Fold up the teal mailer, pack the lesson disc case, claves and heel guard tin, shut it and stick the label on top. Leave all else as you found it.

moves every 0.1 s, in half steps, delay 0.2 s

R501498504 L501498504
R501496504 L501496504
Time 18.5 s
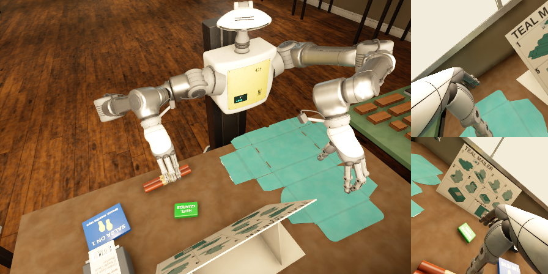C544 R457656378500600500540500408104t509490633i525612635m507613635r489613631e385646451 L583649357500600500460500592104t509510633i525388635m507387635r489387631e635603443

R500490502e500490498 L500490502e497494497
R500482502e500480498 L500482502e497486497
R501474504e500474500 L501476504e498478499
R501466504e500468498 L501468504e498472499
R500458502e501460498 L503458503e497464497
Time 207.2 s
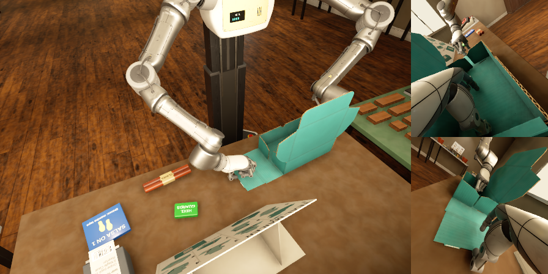C544 R523696393525597504595475516027t514519623i517578623m507547580r489543571e436606436 L591694431499600499584501554055t510499634i516403636m507453579r489457570e659594499

R514474507t503515497 Lt500483499i501511499m500500497r500500497
R516472508t503516496 Lt500489500i501504500m500500497r500499497
R519472510t503517496 Lt500494500i501499500m500500497r500499497
R521472511t503517496 Lt499497500i500496500m500500497r500499497
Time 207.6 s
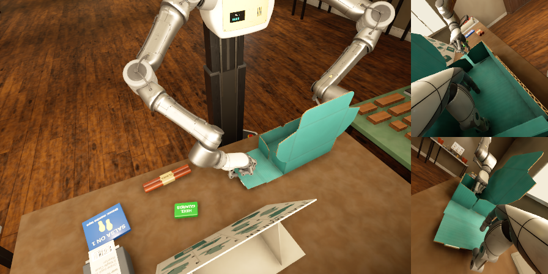C544 R523692393525597504595475516027t514520624i517578623m507547580r489543571e434604435 L591694430499600498584502554043t512492634i516413636m507453574r489457566e659594499

R526472512t503517496 Lt499499500i500494500r500499498
R528474516501500496500t503517496e499486494 Lt499501500i500493500r500499500
R529476520503500487500t503517496 Lt499502500i500492500m500500502r500500502
R525480521505500476500 Li500491500m500500503r500500503
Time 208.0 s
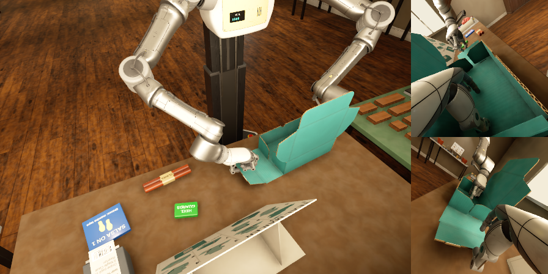C544 R525685394525597504595475516022t515524621i517578623m507547580r489543571e432599434 L591694430499600498584501554043t512492634i516413636m507453570r489455562e659594498

R521486520507500470500t502510499 Lt499503500m500500504r500501504
R516492515507500468500t501504501 Li500491500m500500504
R513490509505500468500t500499502 Lt499504501i500491500r500501503
R512492507505500470500t499496503 Lm500500503
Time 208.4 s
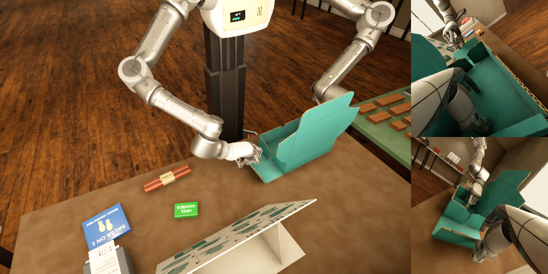C544 R530681397540591507590459515010t518536619i517578623m507547580r489543571e431606439 L591694431499600498584501554043t512491633i516412636m507453574r489456566e659594499

R516496508504500481500t499494503 Lt499505501r500500502
R523500511t499494502 Lm500500502
R526502512t499494501 Lt499504500i500495500
R523504511500500502500t499496500 Lr500500501
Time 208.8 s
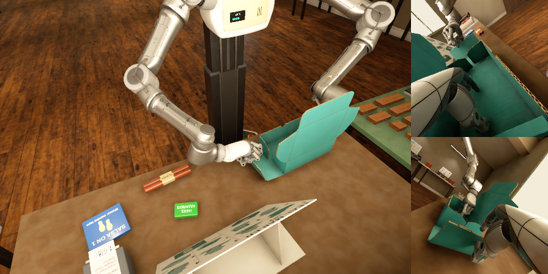C544 R533679399555583509582444514016t516530622i517578623m507547580r489543571e432613443 L591694430500600499584501554046t512492634i516407636m507453577r489456569e659594498

R516504508497496513500t499497500e507478478
R510502506493490524500e507454461
R507502503491488531500 Lm500500501
R507502503489488531500
